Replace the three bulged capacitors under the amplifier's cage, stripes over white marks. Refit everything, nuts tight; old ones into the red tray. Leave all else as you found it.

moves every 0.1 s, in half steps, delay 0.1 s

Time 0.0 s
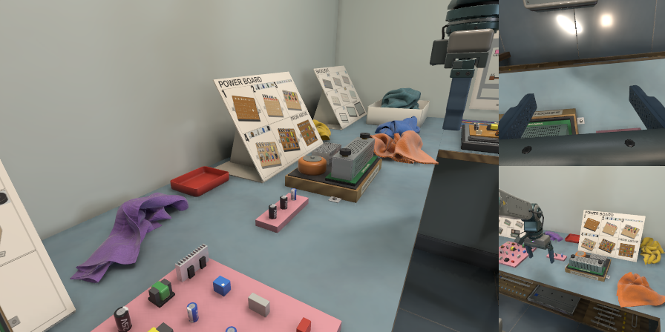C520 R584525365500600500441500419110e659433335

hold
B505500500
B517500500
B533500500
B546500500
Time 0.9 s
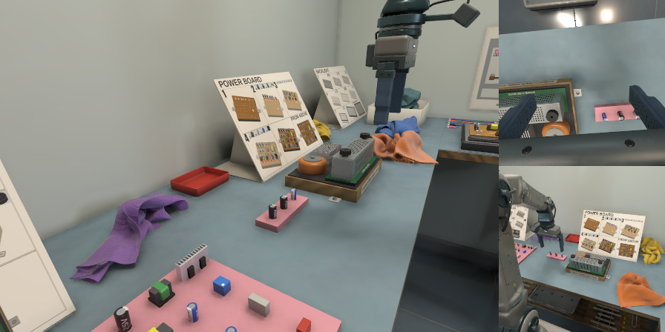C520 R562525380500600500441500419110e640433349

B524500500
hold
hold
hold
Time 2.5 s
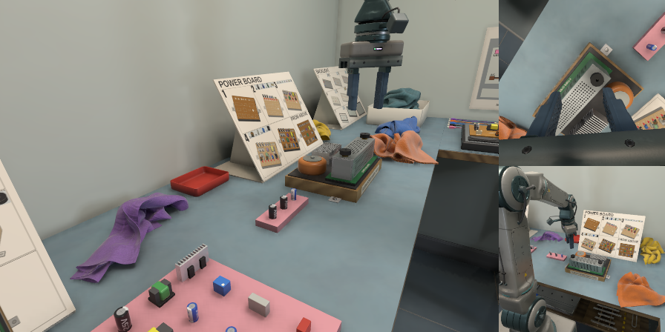C520 R564525404500600500400500496048e631434359

R520500545500602500500
R520500545500602500500
R521500546500600500500
R522500544500600500500
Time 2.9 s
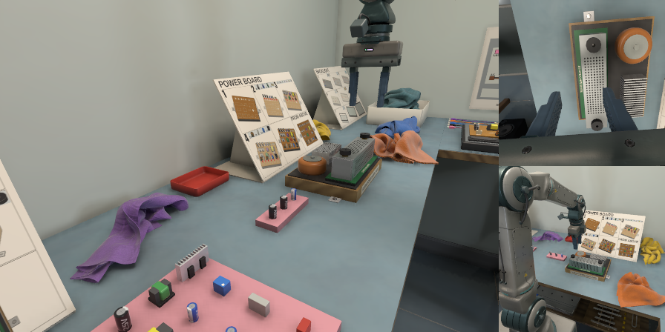C520 R568525414500600499424500565048e631434361

R521500543500600500500
R520500545500600500500
R520500545500602500500
R520500545501602498500
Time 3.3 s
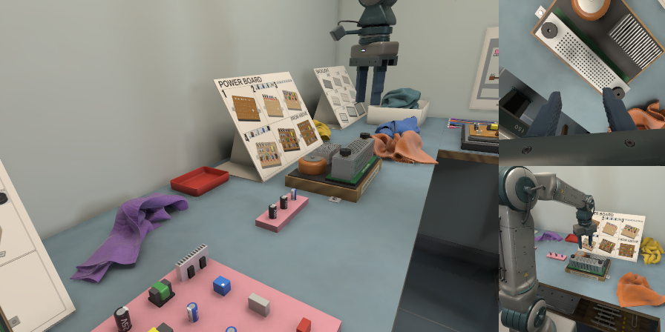C520 R573525423500600499488501599048e629435363

R520500545501600498500
R521502546500600500500
R521504546502596501500
R518510539500572500500
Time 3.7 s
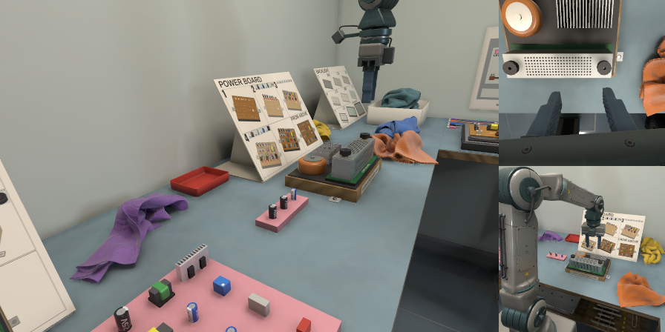C520 R577525433500600499559500581048e626436366

R511520528500548500500e462510500
R510524522500536500500e444514485
R507522519501532498500e435518479
R508522517501526498500e441520485
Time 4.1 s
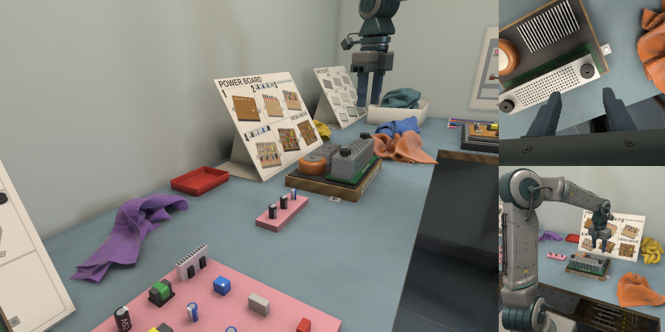C520 R580529439500600499584500554048e618438366

R506528513500518500500e451518491
R504528505500510500500e465514495
hold
hold
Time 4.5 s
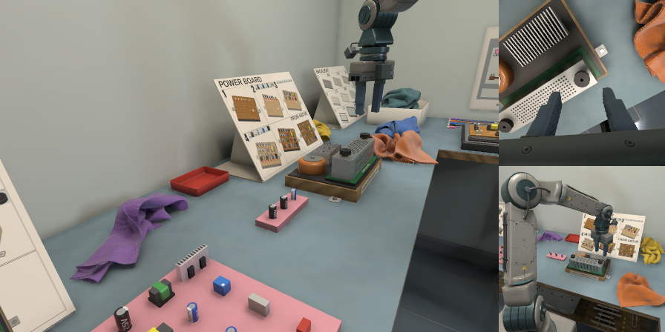C520 R581535441500600499590500543048e608442364

hold
R499516502500500500490e485506498
R500534500e469516497
R498554499e453526497
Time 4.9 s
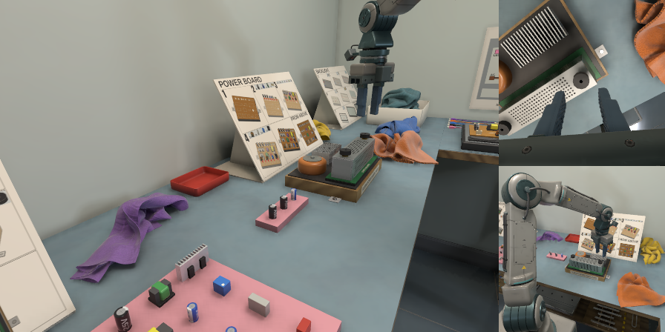C520 R581537441500600500590500543038e606443364

R501566498e451528503
R500558500e467522508
R502542501e482514510
R500520500
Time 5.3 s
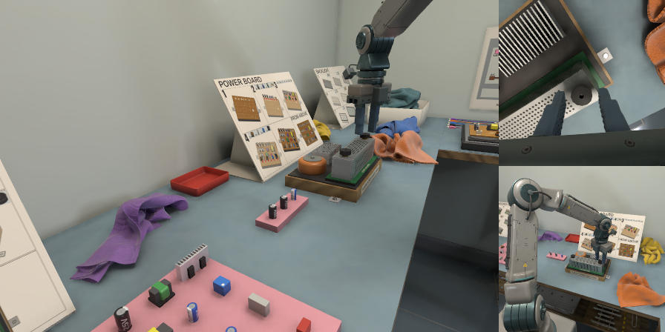C520 R581549441500600500590500543038e597448365

R500508500
hold
hold
R500498500500500500478
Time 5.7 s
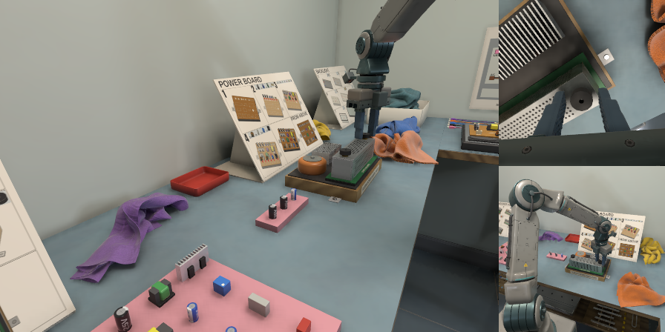C520 R581551441500600500590500543038e596449366

hold
hold
hold
R502500501500492500500
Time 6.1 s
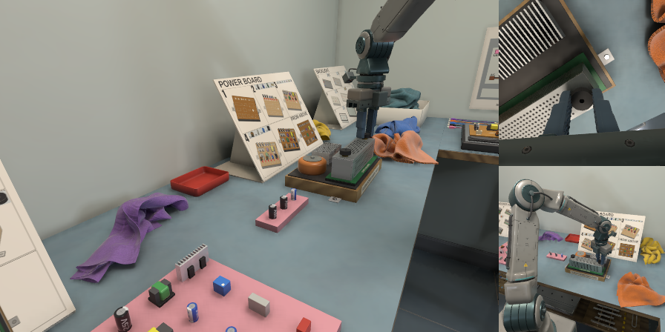C520 R581551441500600500590500543024e596449366

R502500501500452500492
R502500501500408500500
R503500499500386500500
R503500499500382500500
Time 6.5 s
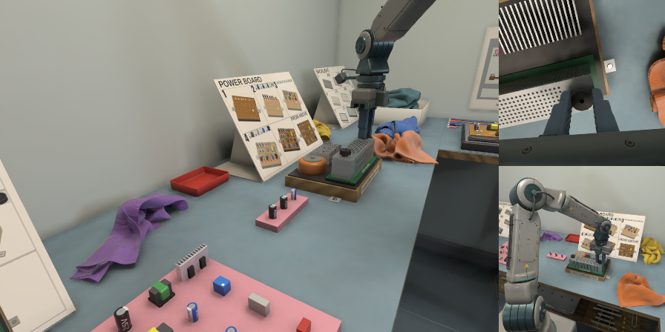C520 R581551441500600500562500578023e599447368

R502500501500382500500
R502498501500382500500
R502498501500382500500
R502498501500382500500
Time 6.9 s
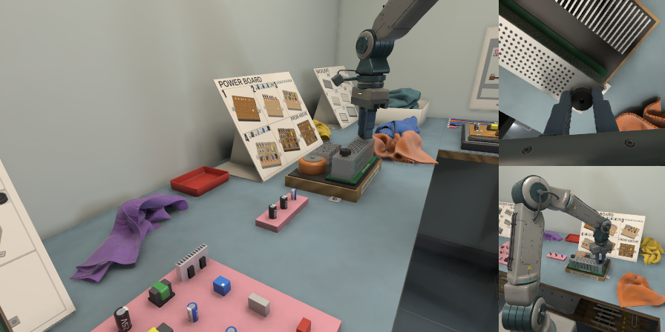C520 R581551441500600500480500598023e606444371

R502498501500382500500
R502498501500382500500
R502498501500382500500
R502498501500382500500
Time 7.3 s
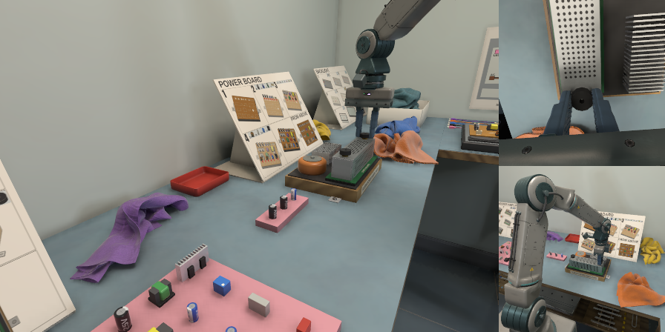C520 R581551441500600500412500548023e612443375

R502498501500382500500
R502498501500382500500
R501498503500382500500
R501498503500382500500
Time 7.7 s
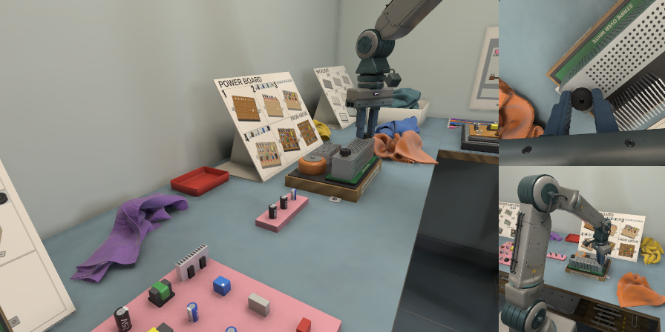C520 R581551441500600500407500464023e617442378

R501498503500384500500
R501498503502384501500
R501498503502382501500
R499498502502382501500
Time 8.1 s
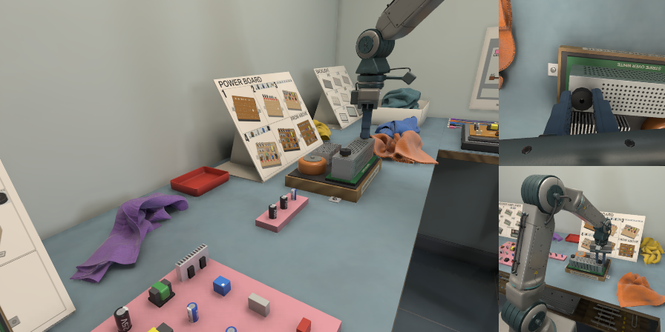C520 R581551441500600500467500405023e620442381

R500498500502382501500
R500498500502382501500
R500496500502382501500
R500496500503382499500
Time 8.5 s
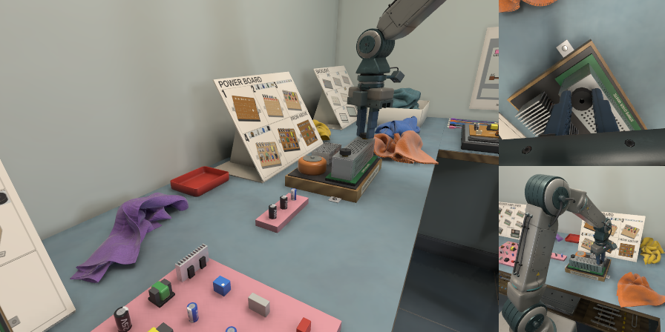C520 R581551441500600500552500414023e624441383

R500496500502382501500
R500496500502384501500
R500496500502384501500
R500496500502386501500
